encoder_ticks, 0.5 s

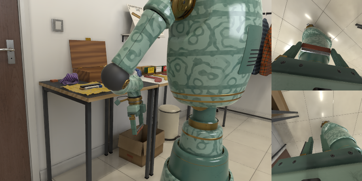R joints 13 72 -56 130 66 -82 -12, 238 -312 794, 0 1 -100, -100 -9 0, 26. L joints 22 36 -67 106 67 -95 -66, 251 147 700, -14 -7 -99, 40 -92 1, 99. Torso joints 359. Base. Camera -356 868 1094, 64 -73 -22, -75 -67 4
2197,2868,1411,3531,2797,1114,1910,26,2296,2457,1287,3254,2807,962,1296,99,359,0,0,2048

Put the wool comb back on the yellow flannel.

2304,2799,1403,3574,2901,941,1805,26,2341,2451,1264,3367,2734,834,1374,94,359,0,0,2048
